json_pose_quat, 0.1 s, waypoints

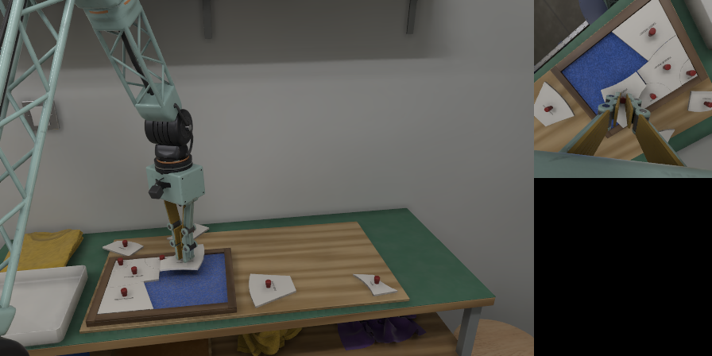R 556 -267 83, 0 -2 -100, 69 72 -1, 13. Base. Camera -423 -347 691, 91 -13 -39, -15 -99 -1
{"arm": {"position": [0.556, -0.267, 0.083], "rotation": [0.003, 0.372, 0.928, -0.009], "gripper": 0.013}, "base": [0.000, 0.000, 0.000]}

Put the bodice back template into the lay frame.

{"arm": {"position": [0.557, -0.264, 0.081], "rotation": [0.000, 0.376, 0.927, 0.003], "gripper": 0.000}}
